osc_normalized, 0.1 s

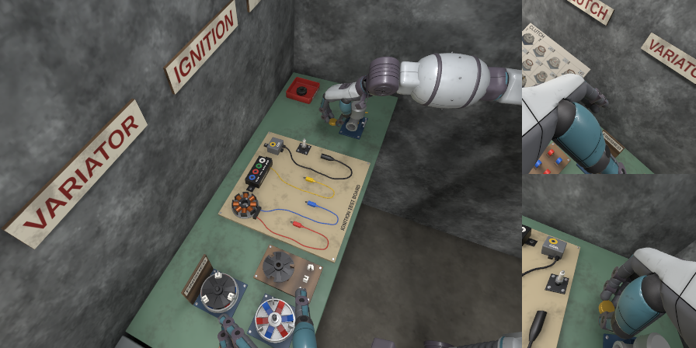R 502 -697 108, 1 0 -100, 85 -53 1, 18, tips 22 40 153, 34 79 155, 8 78 155. L 597 5 315, 47 -75 -46, -86 -52 -3, 119, tips 21 13 152, 30 -130 154, 6 -130 154. Base. Camera 537 133 921, 17 -56 -81, -98 -20 -7

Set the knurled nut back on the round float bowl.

[-0.011, -0.010, 0.083, -0.004, -0.005, 0.022, 0.94, 0.000, 0.000, 0.000, 0.000, 0.000, 0.000, 0.000, 0.000, 0.000, 0.000, 0.000, 0.000, 0.000, 0.000, 0.000, -1.00, 0.000, 0.000, 0.000, 0.000, 0.000, 0.000, 0.000, 0.000, 0.000, 0.000, 0.000, 0.000]
